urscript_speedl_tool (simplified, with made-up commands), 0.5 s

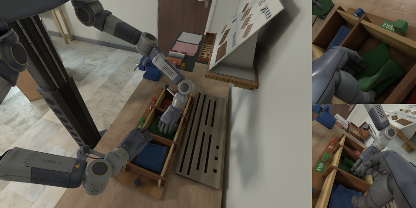R -64 562 305, 22 90 38, 46 -44 77, 56, tips 15 11 124, 21 82 126, 4 83 125, -12 83 122, -28 85 109. L 65 673 463, 4 100 4, 67 -6 74, 52, tips 15 -13 124, 21 -80 125, 4 -81 125, -13 -80 122, -27 -82 109. Base. Camera 720, 1 74 68, 100 -1 0

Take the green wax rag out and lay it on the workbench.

right: speedl(in_tool([0.000, 0.000, 0.000, 0.00, 0.00, 0.00]), a=5)
right: rq_move(106)
right: set_thumb([0.000, 0.000, 0.000])
right: set_index([0.000, 0.000, 0.000])
right: set_middle([0.000, 0.000, 0.000])
right: set_ring([0.000, 0.000, 0.000])
right: set_little([0.000, 0.000, 0.000])
left: speedl(in_tool([0.000, 0.000, 0.002, 0.03, 0.00, 0.00]), a=5)
left: rq_move(160)
left: set_thumb([0.000, -0.023, -0.002])
left: set_index([0.000, 0.016, 0.000])
left: set_middle([0.000, 0.011, 0.000])
left: set_ring([0.000, 0.007, 0.000])
left: set_little([0.000, 0.008, 0.000])
set_base([0.000, 0.000, 0.000])
